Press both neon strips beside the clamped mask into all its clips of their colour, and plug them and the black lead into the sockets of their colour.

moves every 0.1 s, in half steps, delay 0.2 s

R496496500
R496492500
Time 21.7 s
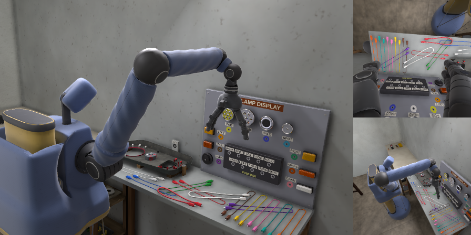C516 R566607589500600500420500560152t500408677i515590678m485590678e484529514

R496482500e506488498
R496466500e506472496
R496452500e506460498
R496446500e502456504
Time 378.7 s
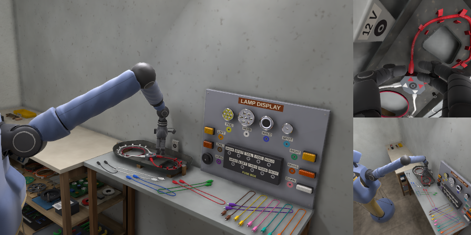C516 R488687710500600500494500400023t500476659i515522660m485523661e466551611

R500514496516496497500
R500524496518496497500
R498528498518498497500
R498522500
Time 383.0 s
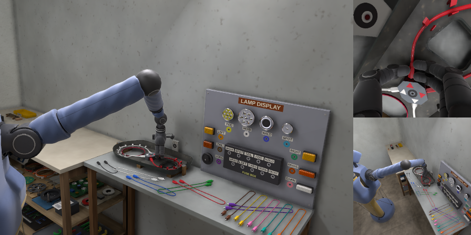C516 R487694711502599513497513401006t500484659i515511660m485514660e473558600

hold
Rt500502499
hold
Rt500503499i500497499m500495498
Rt500509495i500493496m500491495
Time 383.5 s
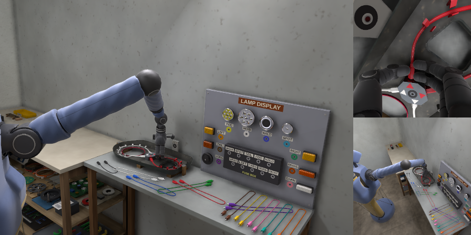C516 R487694711502599513497514401005t500484659i515511661m485514660e473558600

Rt500515491i500488493m500486492
Rt500518488i500485491m500483490
hold
R496498500t500518488
R490498499
R486496499
R482496499
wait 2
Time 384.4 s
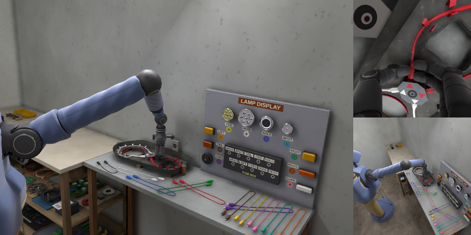C516 R487694711502599513496514401005t500484659i515511661m485513660e473557600

hold
R484498499
R480498501
R478498500
R476498500
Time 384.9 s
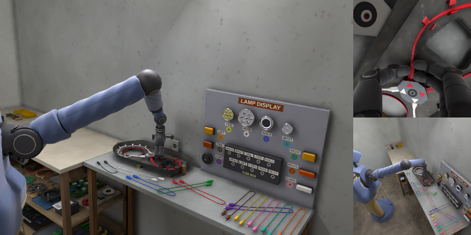C516 R486694711502599513496514401005t500484659i515511661m485513660e473557600

hold
hold
hold
R484498499
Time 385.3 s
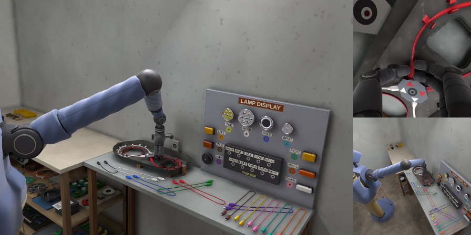C516 R486694711502599514497514401005t500484659i515511661m485513660e473557600

R492498499
R496498500
R500498500
hold
hold
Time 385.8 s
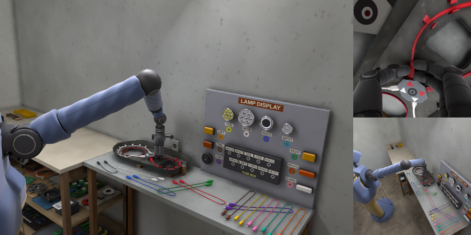C516 R486694711502599513497513401005t500484659i515511661m485513660e473557600

R500498498500500500500
hold
Rt500519487m500484491
hold
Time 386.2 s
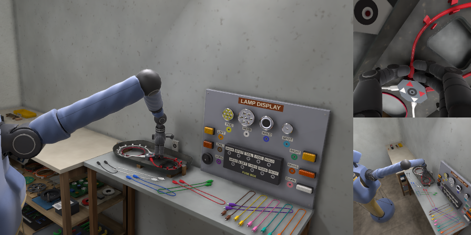C516 R486694711501599513498514401005t500484660i515511661m485513660e473557600

R498496498500500500500
hold
R500496496
hold
Rt500514491i500489494m500489494
R500498498500502500500t500504498i500497499m500497499
R500498500500504500500t500499500i500501500m500501500
Rt500497500i500503500m500503500
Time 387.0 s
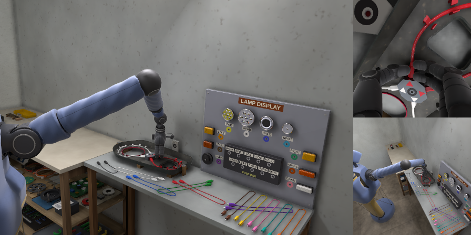C516 R486694711501599514498514401005t500484660i515511661m485513660e473557600

R500498498t500496500i500504500m500504500
Rt500495500i500506500m500505500
Rt500493499i500510500m500509500
Rt500495499i500508500m500506500
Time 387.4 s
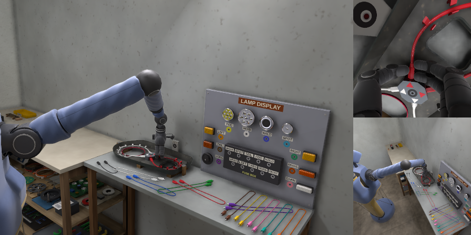C516 R487695711501599513497513401011t500481660i515513661m485516660e473558600

Rt500497499
hold
hold
Rt500501500
R498494498t500501500
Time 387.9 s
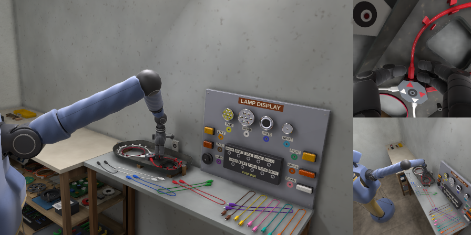C516 R486694711501599513497513401024t500476658i515522661m485522660e473558600

hold
R498494498
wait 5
R498494498
hold
hold
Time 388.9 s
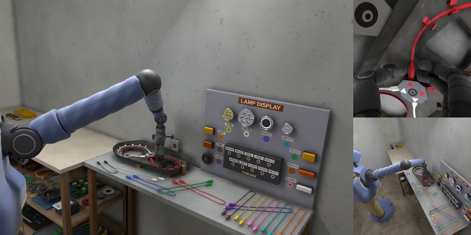C516 R486694711501599513497513401023t500477658i515522661m485522660e473557600

Rt500499500
R498490498t500491500i500509499m500509500
R498484496t500485504i500517507m500517507
R503474490500508502500t500482513i500523517m500523517
R509466485499520508500t500481517i500519516m500519516
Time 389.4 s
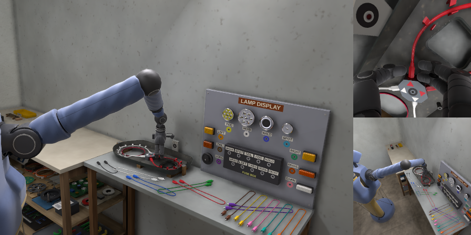C516 R486693711501599513497513401026t500475659i515523660m485524660e473557600

R518466477497538518500
R524472474494554526500i500505503m500505503
R528478468488568529500i500502501m500502501
R531482466484574531500
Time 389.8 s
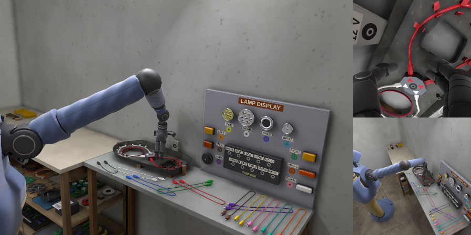C516 R489688708497599513480512403073t500452675i515548677m485548677e474557595

R533482464480576531500t500499499
R533482464478574530500t500499500
R529482466476570528500
R526484470476562524500
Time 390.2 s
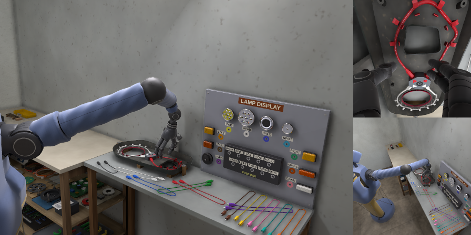C516 R495684701480597509431492428077t500450676i515550678m485550678e480565590

R518488477481544517500e498512528
R509490485485526511500e490494531
R503492490492512503500e490492527
hold
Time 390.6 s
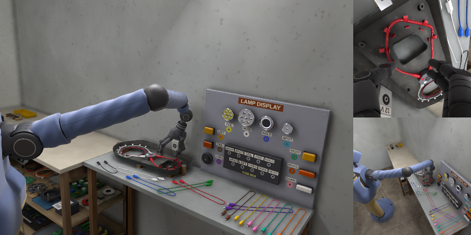C516 R501681695465593506411469468078t500449677i515550678m485550678e482571590

hold
hold
R498504496
R496512496
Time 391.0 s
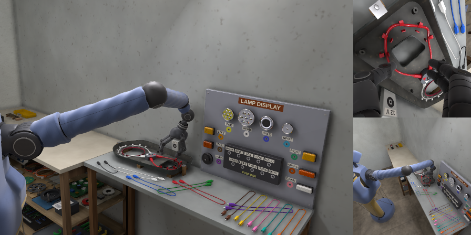C516 R501681694464593505409466474078t500449677i515550678m485550678e481569592

R496522494
R496526494
R500524496
R502516498
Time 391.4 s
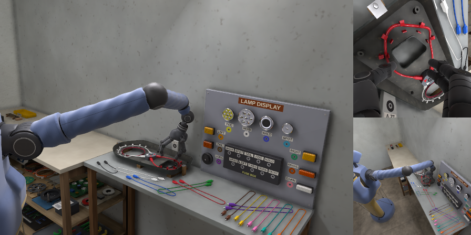C516 R501684694464593505410466474078t500449677i515550678m485550678e481571592

R504506500
R506500502
R504496502t500498500
R500492500
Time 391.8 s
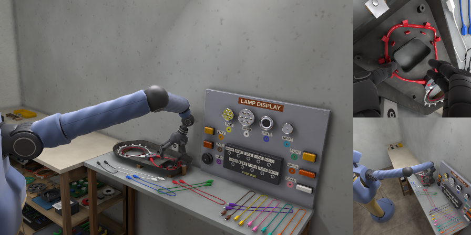C516 R502688694464593505409466474076t500451676i515550678m485550678e482573592

R496478498t500497500
R494464494
R492464493
R492474493
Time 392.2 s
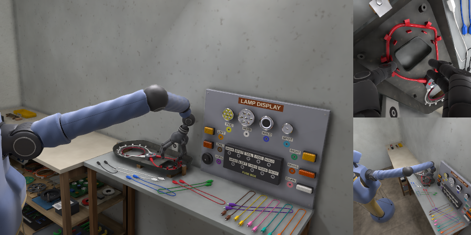C516 R503687695464593505409466474078t500449676i515550678m485550678e482573593

R496486496t500501500
hold
hold
hold
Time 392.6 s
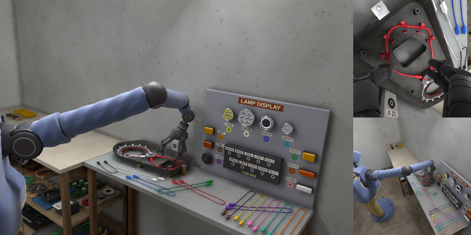C516 R502681694464593505409466474079t500449676i515550678m485550678e481570592

hold
hold
R499498488496500500500
R502500476490498497500
R504502466486496497500
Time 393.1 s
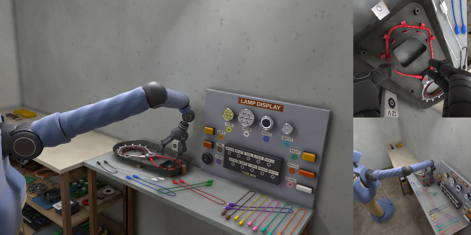C516 R502681694464593505409466474078t500449676i515550678m485550678e481569592

R505508460482496497500
R502518468486498497500
R501522482492500497500
R503518490
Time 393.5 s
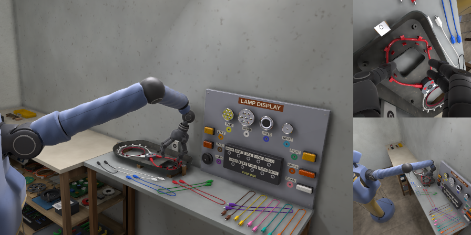C516 R504683687466594493409465476078t500449676i515550678m485550678e478565598

R504512494
R506506496
R508500499
R510500501t500498500
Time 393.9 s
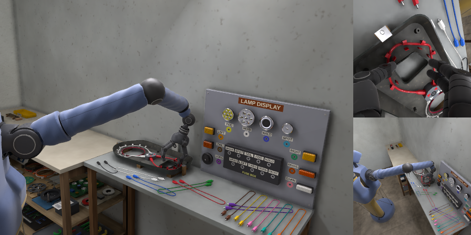C516 R505688685466594492409465477077t500450676i515550678m485550678e478567600

R510498501
R510498501
R508496501t500496501
R502492500t500495501
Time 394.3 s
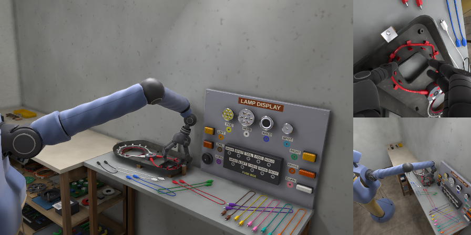C516 R507688686466594492409465477075t500452676i515550678m485550678e477567602

R496486498t500494501
R492474495
R492464495t500495500e487478511
R492466495t500499500e483472517
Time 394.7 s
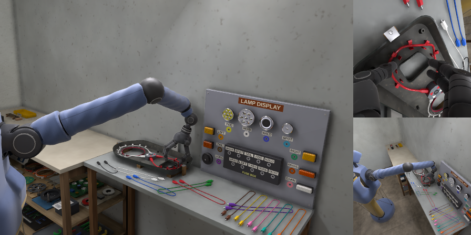C516 R508687686466594492409465477078t500449677i515550678m485550678e476567603

R492474497t500502500e485480519
hold
hold
hold
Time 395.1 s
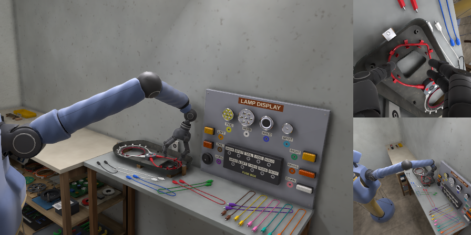C516 R507681686467594492409466477080t500447677i515550678m485550678e474560603

hold
R492494493500510498500
R489494491500524496500
R487496491500532496500e523520454
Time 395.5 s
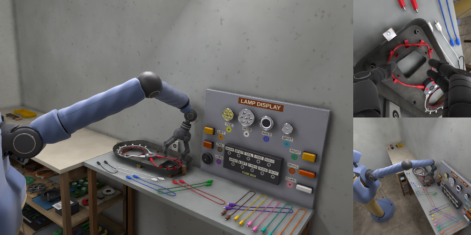C516 R507681686467594492409466478079t500448677i515550678m485550678e474560603

R485498491500536496500e515506457
R483498491500538496500e511500455
R481496491500542496500e510498451
R481496491500546498500e508496448
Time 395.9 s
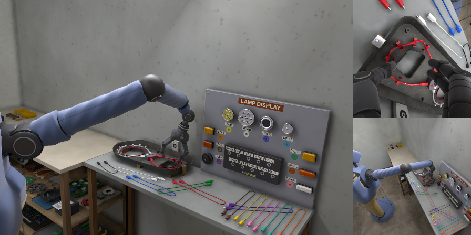C516 R504681685468595500405468501079t500448677i515550678m485550678e478561591

R481498491502550498500e506494446
R477500488502556500500e504492440
R475498488504562504500e501488436
R477502490506558506500e506504440
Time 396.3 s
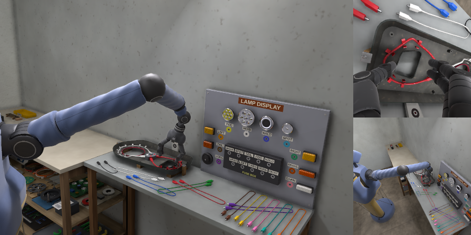C516 R500682684473596511411470535079t500448677i515550678m485550678e479559578

R481510491504546506500
R488520495502528504500
R494524498502512502500
R498518496
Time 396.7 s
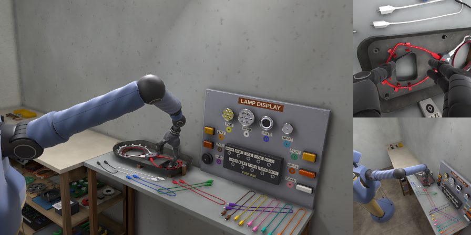C516 R496684682476594523432466565079t500448677i515550678m485550678e479558564

R501510492
R501502490
R499500488t500499500
R499496492
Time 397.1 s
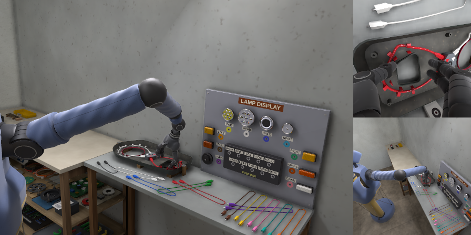C516 R496688682476594524434466567077t500450677i515550678m485550678e481561562

R498488498t500497500
R498476502
R498464502t500499500
R498464500
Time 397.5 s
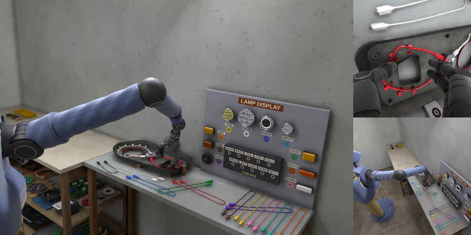C516 R496687681476594524434466567078t500449677i515550678m485550678e481560561

R498474498
R498486498
R498492498
hold
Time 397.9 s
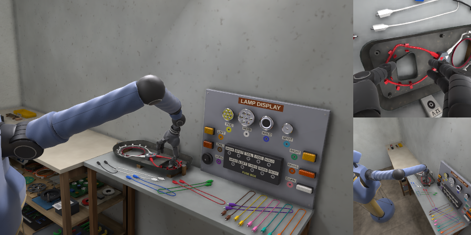C516 R496681681476594525434466567078t500449677i515550678m485550678e479558560

hold
R484492501502490494500t500503500i500497500m500497500
R466488503505480490500t500510491i500488487m500488487
R437486507507466484500t500512486i500488486m500488486
R407488511507452480500t500512483i500488484m500488484
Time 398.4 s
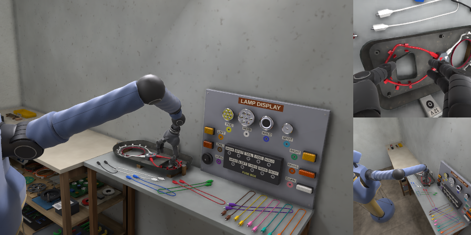C516 R495680682476594524432466565078t500449677i515549678m485549678e479557560

R381490515508446478500t500510489i500490492m500490492
R368494516508444477500i500489496m500489496
R362496518508442478500t500504499i500490499m500490499e485474543
R360496518505442480500t500503499i500494499m500494499
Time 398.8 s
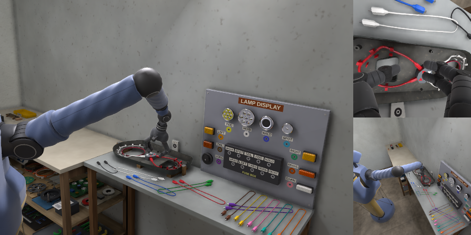C516 R476678685482596522410475537047t500464660i515533661m485533661e475550563

R362496518505442480500t500503500i500495500m500495500
R362498518505444480500t500506500m500497500
R372498517503448482500t500503500i500499500m500499500e491504570
R387500514501452484500t500507498i500496498m500496498e491508572
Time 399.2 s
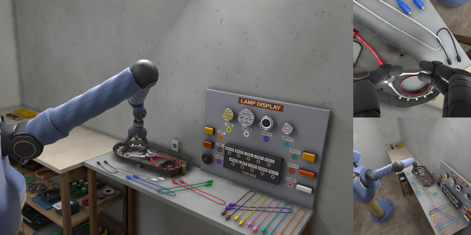C516 R446678689490597520401491493032t500469658i515524660m485524660e471544574

R399508515501458488500t500501500i500499500m500499500e484504575
R407520513501462490500t500504499i500496499m500496499e492520578
R419534510501466490500t500499501i500501501m500501501e509548575
R437548505501474492500t500501501e505548571
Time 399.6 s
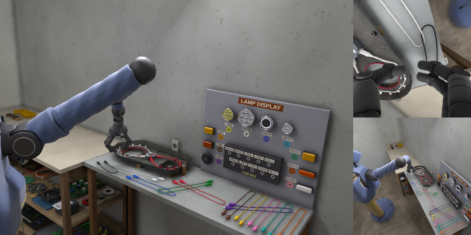C516 R421679693496598518410504457023t500475657i515521659m485521659e467543591

R456550503500482494500e496532560
R470536502500488498500e495520542
R480518501500492500500i500501500e500514522
R492504497
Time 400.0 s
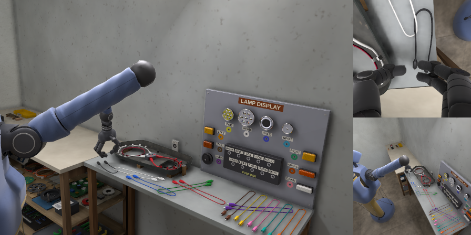C516 R407690696499599517421510440023t500476659i515521660m485521660e466549607

hold
hold
hold
R498504500500490500500t500499500i500501500m500502500
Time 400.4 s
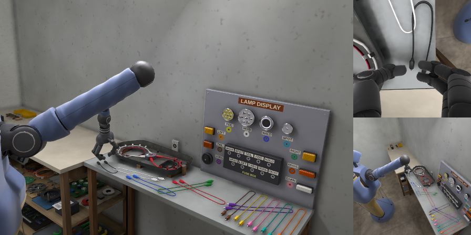C516 R405692696499599517423510437023t500476659i515522660m485522660e465550610

R500512500500478500500
R502524500500464500500
R504530500498454502500i500501500
R502532502498464502500
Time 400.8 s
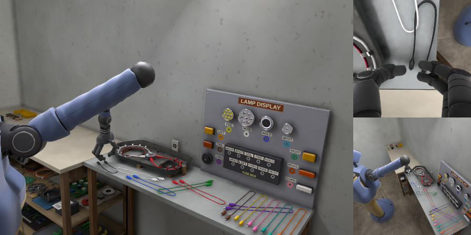C516 R405694696497599517428510431025t500476659i515523660m485523660e466551610

R498528504500480500500
R494520502502490500500
R494510502
hold
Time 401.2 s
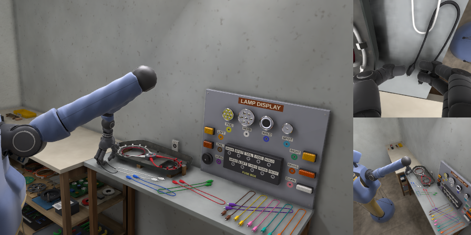C516 R405701697492599514448508415026t500475659i515523660m485523660e467555613

R498498498
hold
hold
hold
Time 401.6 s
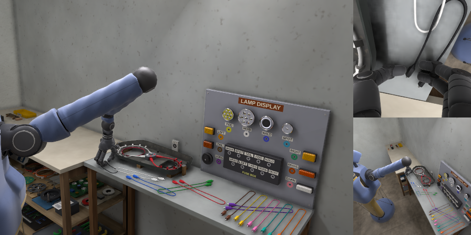C516 R405703697492599514450508414025t500475659i515523660m485523660e468557614

R498498500498502500500t500505500i500495500m500496500
R498500500m500495500
R500500500498500502500t500505500i500495500
R500500498496500504500t500503500i500495500m500495501
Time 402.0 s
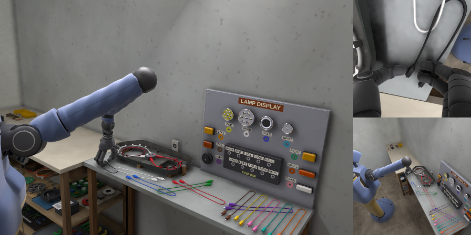C516 R405703697492599514449508414024t500476659i515523660m485522660e468557614

R500500498496502502500t500503500i500495500m500496500
R500502498t500503500i500495500m500495500
Rt500503500i500495500m500495500
R498500498498500502500t500504500i500495500m500495500
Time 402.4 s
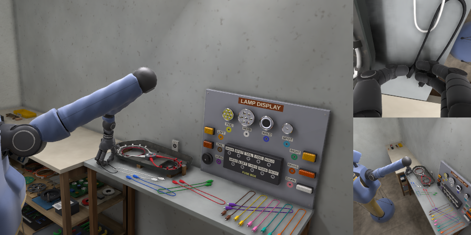C516 R405703698490599512449505414012t500481659i515516660m485516660e467557615

Rt500499500i500495500m500495500
Rt500500499i500499500m500499500
R500500498t500502499i500498499m500498499
Rt500503499
